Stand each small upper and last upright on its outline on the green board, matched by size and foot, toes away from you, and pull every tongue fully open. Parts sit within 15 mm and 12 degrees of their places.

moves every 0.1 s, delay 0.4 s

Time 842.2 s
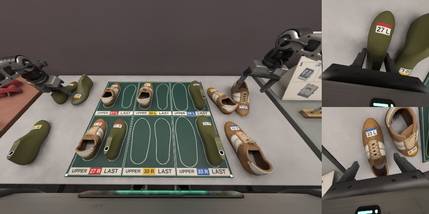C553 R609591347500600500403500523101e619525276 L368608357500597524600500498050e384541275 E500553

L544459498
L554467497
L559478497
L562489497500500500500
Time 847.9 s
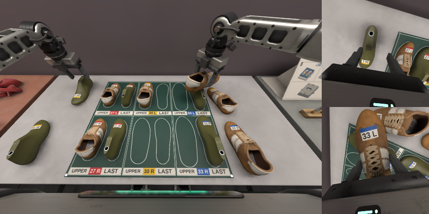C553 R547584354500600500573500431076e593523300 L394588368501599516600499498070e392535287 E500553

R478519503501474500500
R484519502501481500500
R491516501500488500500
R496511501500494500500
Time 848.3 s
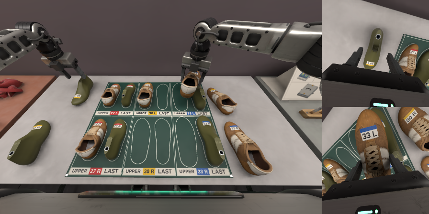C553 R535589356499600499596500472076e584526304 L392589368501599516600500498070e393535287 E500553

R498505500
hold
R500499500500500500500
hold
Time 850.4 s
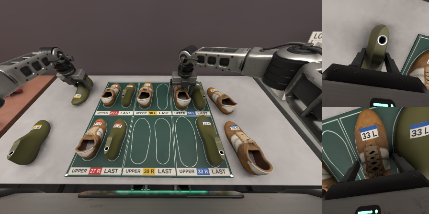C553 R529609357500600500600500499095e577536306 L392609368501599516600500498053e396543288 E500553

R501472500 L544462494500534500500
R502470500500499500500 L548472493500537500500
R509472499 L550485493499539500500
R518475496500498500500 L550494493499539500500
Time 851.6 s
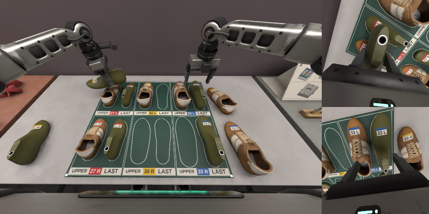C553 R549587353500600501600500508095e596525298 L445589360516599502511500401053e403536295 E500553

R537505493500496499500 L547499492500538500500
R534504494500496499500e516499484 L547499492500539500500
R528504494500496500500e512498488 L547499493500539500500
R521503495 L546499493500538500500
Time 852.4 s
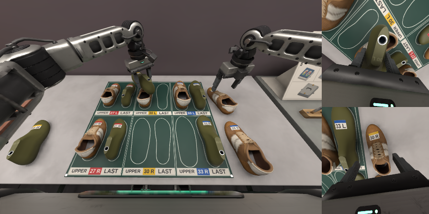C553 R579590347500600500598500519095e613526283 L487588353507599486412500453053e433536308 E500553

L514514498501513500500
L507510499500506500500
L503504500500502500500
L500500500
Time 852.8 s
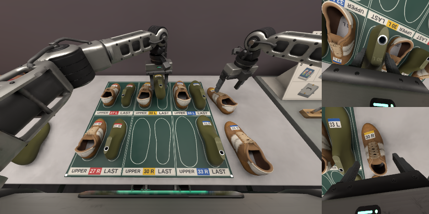C553 R581591346500600500598500519095e614526283 L502594350501599484400500495053e450537309 E500553

hold
hold
R501509500500499500500 L500505500
R501519500 L500511500500501499500
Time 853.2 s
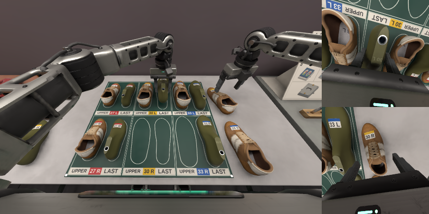C553 R581591346500600500598500519095e614526283 L504597350500599484400500501053e453538309 E500553

R501527500500499500500 L500516500
R500530500 L499517501500500500500
R500528500 L500516500
R500523500 L501514500
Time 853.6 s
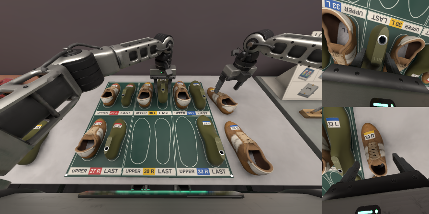C553 R581595346500600500598500520095e613528283 L504599350500599484400500501053e453540309 E500553

R499515500 L500509500
R500508500500500500474 L500505500500500500512
R500503500
L500502500
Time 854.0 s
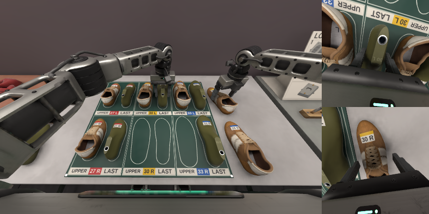C553 R581608346500600500598500521095e612532284 L504608350500599484400500501053e454543308 E500553

hold
R501499500 L500499500
R501494500500500500497 L500493500
R500485500500500500497 L500485500
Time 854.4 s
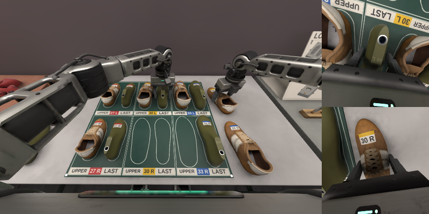C553 R581609347500600500598500521071e612533285 L504608350500599484400500501065e455544308 E500553

R498474499 L500475500
R495466498 L499468500
R488464494500501500500 L495465498
R480465490 L489466494500500500504
R471472485500502500500e498486502 L475473487501499500500
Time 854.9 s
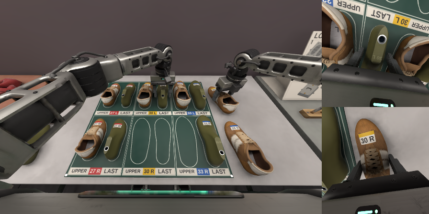C553 R581603346500600500598500521071e613531284 L504602350500599484400500501065e453541308 E500553

R464481481500503500500e496489504 L461482480501497500500
R459491478e493493507 L450492476501497500500
R457498478499502500500 L446500473501497500500
R457499478499503500500 L444502472501497500500
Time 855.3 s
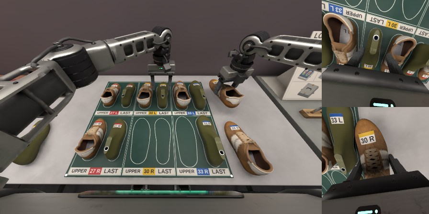C553 R574589343500600500598500520071e613525283 L500589348500599485400500501069e442534309 E500553

R457499477500503500500 L444502472501497500500
R457500477500503501500 L444502472501497500500
R457500478500503501500 L444503472501497500500
R457500478500502500500 L444503472501497500500
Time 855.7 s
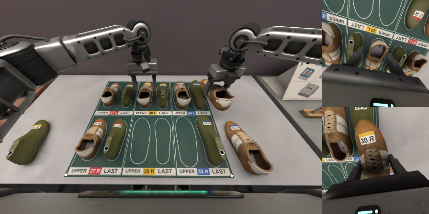C553 R556585334500600500599500516071e609523287 L478585338501599488400500496069e415535303 E500553

R458500478500502500500 L444503472501497501500
R458501478500503500500 L444503471501497501500
R457503477499503501500e468498518 L444502472501497500500
R457505477499502501500 L444502472502497500500
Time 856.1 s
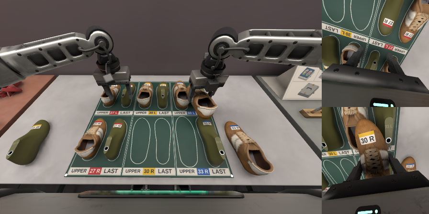C553 R537585324500600500599500511071e601522295 L454586325502600491400501492069e392535286 E500553

R458506478500502500500 L444502472502497501500
R457508478500503500500 L444502472501497501500
R457509478500503500500 L445502473501496501500
R458510478500503501500 L445501473502496501500
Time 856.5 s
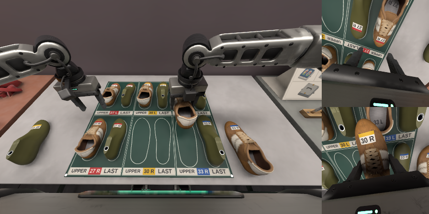C553 R515587312500600500600500507071e586522303 L426587311502600494401501486069e376532261 E500553

R461510479500502501500 L444501472502497500500
R465510481500502500500 L446501473501497500500e503492453
R470510484500502500500 L451501475501497501500
R478509489 L460501480501498501500
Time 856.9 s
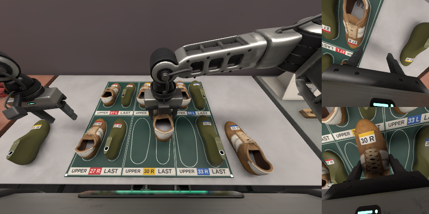C553 R499590304501600500600499503071e567525308 L404588301501600496402500482069e371527235 E500553

R485507492 L470501484501499501500
R491505496 L482500491
R496503498 L491500496500499500500
R499501500500501501500
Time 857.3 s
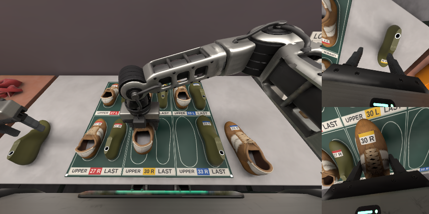C553 R483596296501600500600499500071e553528309 L379589289501600499403501477069e373524218 E500553

L499500500
R500499500500500500500
hold
R500501500 L500502500
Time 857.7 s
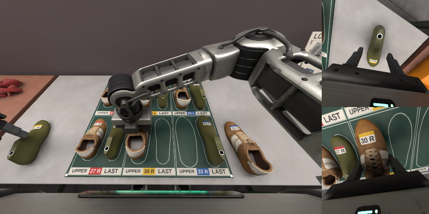C553 R481597294500600500600500499071e550530309 L374589286501600500403501476069e374523215 E500553

R500506500 L501510501500499501500
R500511500 L501520501500498501500
R500516500 L501529501
R500519500 L500533501
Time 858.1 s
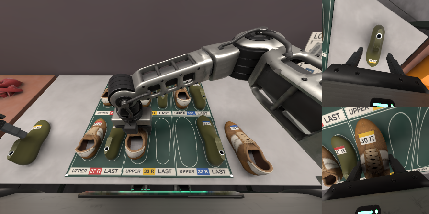C553 R481597294500600500600500499071e550530309 L374589286501600500403501476069e374523215 E500553

R500517500 L499531500
R500514500 L500526500
R500509500 L500517500
R500505500500500500520 L500509500501500500460
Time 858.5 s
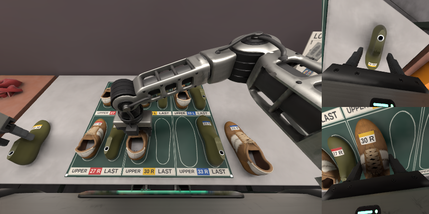C553 R481603294500600500600500499071e550533309 L374599286500600500403500475069e373523218 E500553

R500502500 L500503500501500501460
L500501499500500500460
L500500499499500500490
R500499500 L501499500499500500490
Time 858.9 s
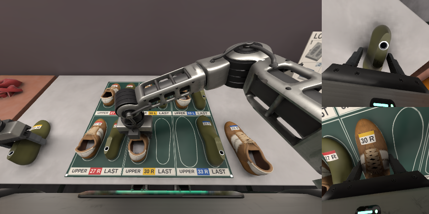C553 R480608294500600500600500500089e549536308 L374609287500600500403500475057e373524221 E500553

R500494500 L505491502500500500490
R500487500 L512480505500501500500
R501477500 L526467511500502501500e500503500
R502470500 L541460515500503500500e498507505
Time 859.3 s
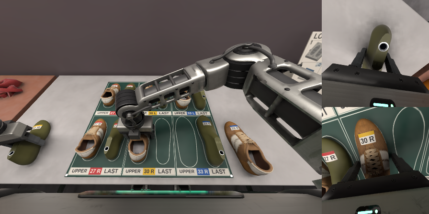C553 R481609294500600500600500500091e549536308 L374609286500600500403500474053e373524221 E500553

R507468500 L551465517500503500500
R515470502500500499509 L556475517500503500500
R527476503499500500500 L559487515500503500500
R539483503498499500500 L559495513501504499500
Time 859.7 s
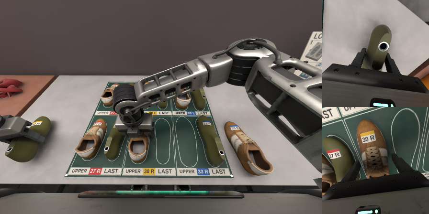C553 R481601294500600500600500499091e550530309 L383599290499600500403499476053e373525222 E500553

R549492503497499500500 L559499511500504499500
R555498503 L558499509500503500500
R558500501497500499500 L558499506500503500500
R558500499497499499500 L558499503500503500500
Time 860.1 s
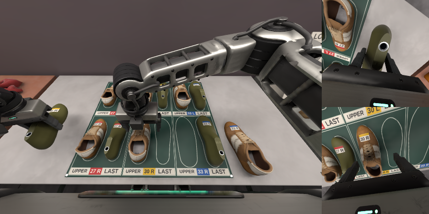C553 R490589295500600499600500500100e563525309 L408590296499600500402499481053e371528237 E500553

R558501498497499499500 L558499501500504499500
R558501497497499499500e556498466 L559499500501504499500e529509556
R558500496497500500500e553498459 L559499497501503500500e537507557
R557500495498500500500e550501453 L558499495500503500500e542508553
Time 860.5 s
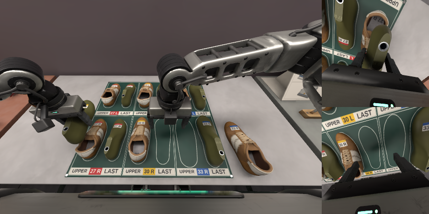C553 R514588296500600495600500501100e589525302 L434590299499600500401499486053e376533262 E500553

R558500493498499499500e545503448 L558499492500504499500e549507548
R557501492497499499500e540504444 L559499490500504499500
R556502490497500499500e531505443 L559499488500503500500
R554503489497500499500e525505443 L557500487500503500500
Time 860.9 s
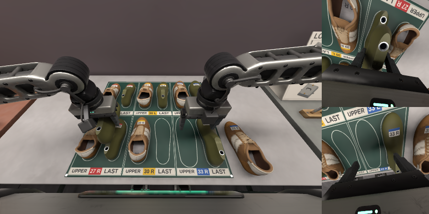C553 R540588294500600491600500502100e613524283 L460590299499600500400499492053e392537286 E500553

R548503490 L551503486500503499500
R541504491498499499500 L544506486500503499500
R530504493 L531510489
R521503495 L519513493500502499500
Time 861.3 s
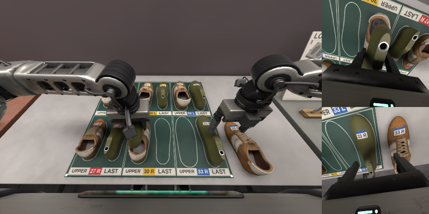C553 R565588290500599487600500503100e628526258 L486590294499600500400499497053e418539303 E500553

R511502497 L509512497
R505501499 L503508499
R502501500
L500500500
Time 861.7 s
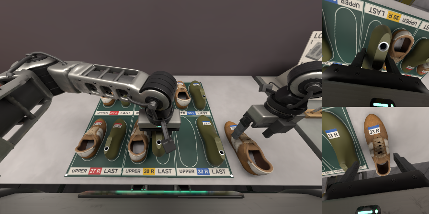C553 R581590286501599485600500504100e631528243 L502594289499600500400499500053e434543307 E500553

hold
hold
R499509500499500501500 L499505500
R500519499 L499511500501499500500
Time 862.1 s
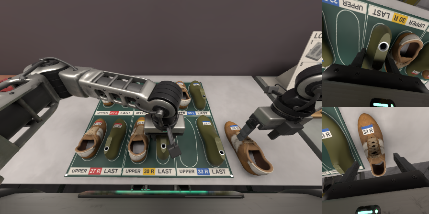C553 R583591286501599485600499504100e631528241 L504597288500600500400500501053e434544307 E500553

R500526499 L500516500
R500529500 L500518500
R500528500 L500517500
R500524500500501500500 L500513500
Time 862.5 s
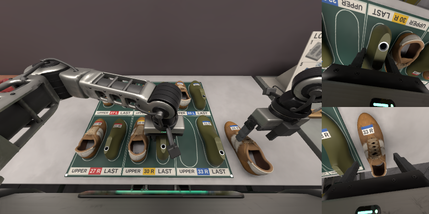C553 R583595286500599484600500504100e631529242 L504600288500600500400500501053e434545307 E500553

R500516500 L500508500
R500508500500500500473 L500505500500500500512
R500503500
hold
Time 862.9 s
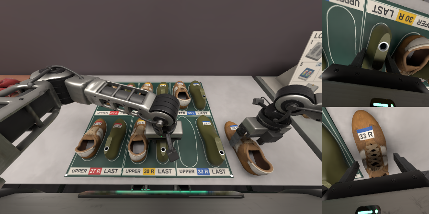C553 R583607286500599484600500503100e631530245 L504607288500600500400500500053e434549306 E500553

L500501500
R500500500 L500499500
R500495500500500500497 L500492500
R498489500 L500483500
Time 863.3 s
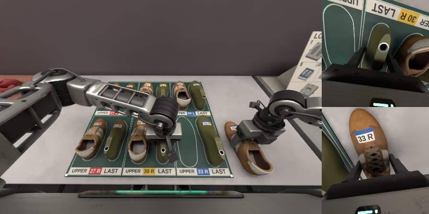C553 R583609286500599484600500503076e631531246 L504609288500600500400500500065e434550306 E500553

R494480501 L499472500
R490473502 L497464501500498500500
R483469503 L488461504500492500500
R476467503500501500500 L476462507500485499460
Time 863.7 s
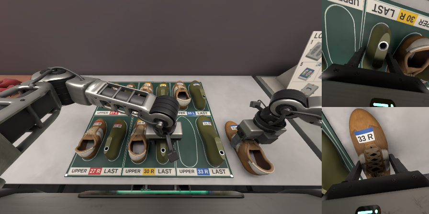C553 R583607286500599484600500503076e631530245 L504605288500600501400500500065e434548306 E500553

R469468504 L463470511500476499460
R464472505500501500500 L453479514500469499460
R458479506e483485545 L448490516500466498475
R454486506500501500500 L447497516501466498500
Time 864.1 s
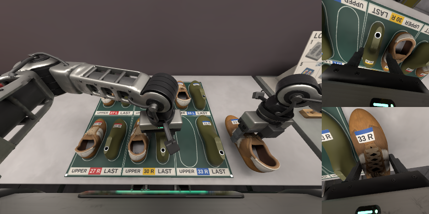C553 R575593287500599484600500502076e630529250 L498588290501600501401501488044e428539307 E500553

R453493506 L447500516501466499500
R453499506500501501500 L447501516502466499500
R456504506 L447502517502466499500
R460508505500501500500 L447502517502466499500
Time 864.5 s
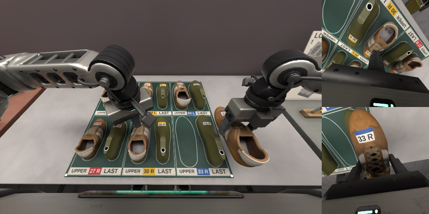C553 R558583289501599484600500501076e623523269 L476582297503600502419504442000e403536296 E500553

R468514505 L448502516502467500500
R474519504 L452502514502469500500
R482521502500500501500 L461502512502474500500
R488520502 L470501509501481500500
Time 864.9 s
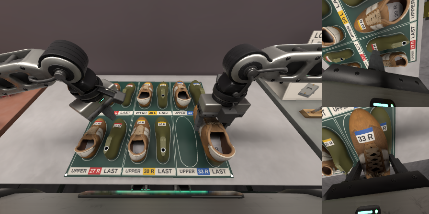C553 R538585292500599484600500500076e608522288 L453583304503600507459507409000e384535276 E500553

R494515501e494505505 L483501506501489500500
R497510500 L492501503501495501500
R499505501 L497501500500498501500
R500502500
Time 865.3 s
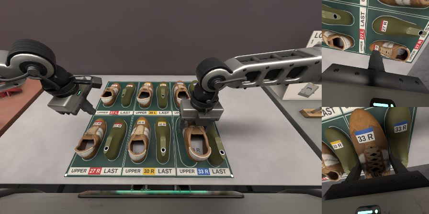C553 R529593293500599484600500499076e600527295 L435583309500600510498510400000e376533262 E500553

L500500500
hold
R500501500
R500509500500501500500
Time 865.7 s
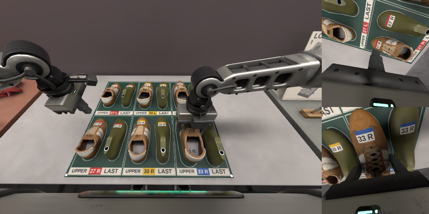C553 R528597293500599484600500499076e599528296 L433584310499599510503510401000e376533261 E500553

R500517501
R501521501
R500521500
R500516500
R500509500500500500518
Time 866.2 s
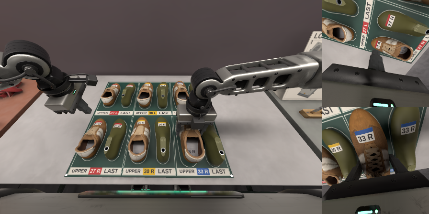C553 R528601293500599484600500498076e599531296 L433584310499599510503510401000e376533261 E500553

R500504500
hold
hold
R500498500
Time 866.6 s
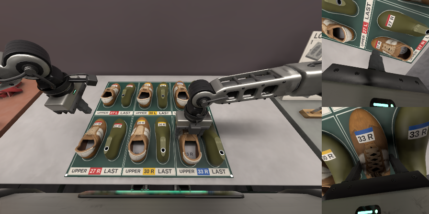C553 R529608293500599484600500499076e598535296 L433584310499599510503510401000e376533261 E500553

R500491500
R500482501
R500470505501503500500
R500461512501508500460
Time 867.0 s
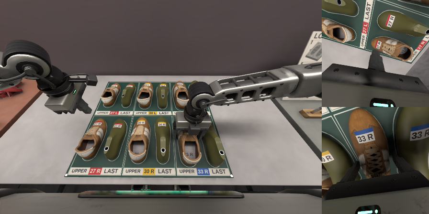C553 R528608293500599484600500499094e598535296 L433584310499599510503510401000e376533261 E500553

R500458528502517500460e504475497
R499460544502526500460e502475498
R499469555503532500460
R499480560504536499462
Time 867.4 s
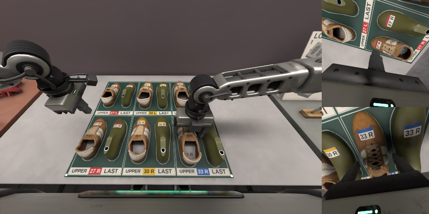C553 R528596296499599485600500493079e600529296 L433584310499599510503510401000e376533261 E500553

R500491562504537499500
R500500562504537498500
R500505562503537498500
R501506562503537497500
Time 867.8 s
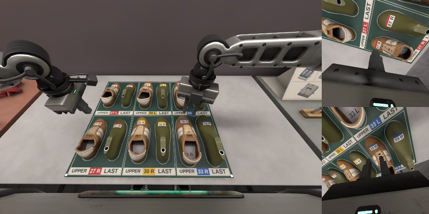C553 R528582315494599491589501455000e598521296 L433584310499599510503510401000e376533261 E500553

R501505559503536497500
R501505555503533497500
R501505545503527497500
R501504534502520497500
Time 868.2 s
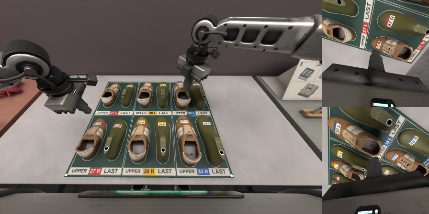C553 R529582346494600499544502410000e588521302 L433584310499599510503510401000e376533261 E500553

R501503521501512498500
R500503510501506499500
hold
hold
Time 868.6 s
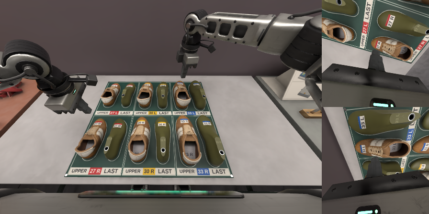C553 R529583365498600503507503400000e573523307 L433584310499599510503510401000e376533261 E500553

hold
hold
B496500500
B484500500
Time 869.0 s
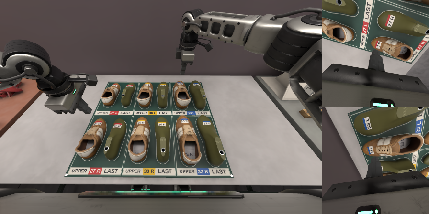C553 R529584369500600504498504400000e571524308 L433584310499599510503510401000e376533261 E500553

B468500499
R500498498 B456500499
B452500499
B456500499
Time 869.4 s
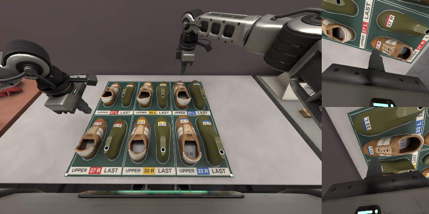C553 R529584368500600504498504400000e571524309 L433584310499600510503510401000e376533262 E500553

B467500499
B484500500
hold
hold
